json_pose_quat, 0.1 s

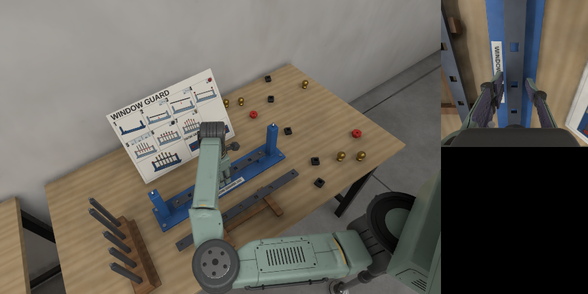R 712 -16 54, 0 0 -100, 94 -34 0, 43. Base. Camera 350 318 874, 43 -42 -80, -78 -62 -9
{"arm": {"position": [0.712, -0.016, 0.054], "rotation": [0.001, 0.818, 0.575, 0.000], "gripper": 0.043}, "base": [0.000, 0.000, 0.000]}

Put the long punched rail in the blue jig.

{"arm": {"position": [0.709, -0.015, 0.065], "rotation": [0.000, 0.818, 0.576, 0.000], "gripper": 0.042}}
